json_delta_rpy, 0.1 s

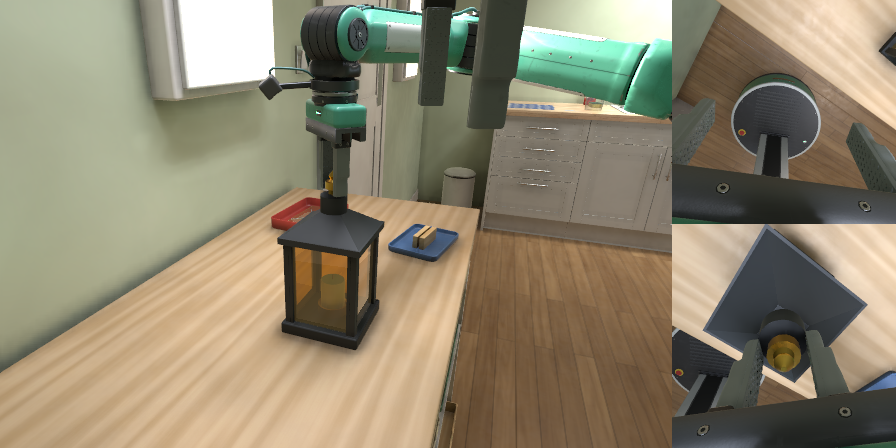R 639 -275 245, 0 0 -100, 35 -94 0, 36. L 576 50 403, 0 0 -100, 0 -100 0, 110. Camera 686 373 434, -7 -93 -37, -100 7 1

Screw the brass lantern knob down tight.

{"right": {"position": {"x": -0.6, "y": 0.4, "z": -0.1}, "rotation": {"roll": 0.0, "pitch": 0.1, "yaw": -0.2}, "grip": 0.17}}
